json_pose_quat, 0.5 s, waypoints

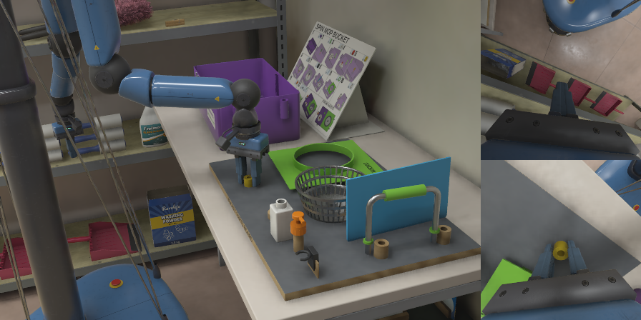R 353 -391 835, 0 0 -100, -54 84 0, 29. L 72 431 670, 0 0 -100, -100 -3 0, 0. Base. Camera -234 -1513 1487, 41 81 -43, 88 -47 -6
{"right": {"position": [0.353, -0.391, 0.835], "rotation": [0.001, -0.281, 0.960, 0.002], "gripper": 0.029}, "left": {"position": [0.072, 0.431, 0.670], "rotation": [0.001, -0.717, 0.697, 0.001], "gripper": 0.000}, "base": [0.000, 0.000, 0.000]}

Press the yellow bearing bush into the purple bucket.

{"right": {"position": [0.353, -0.391, 0.845], "gripper": 0.000}}
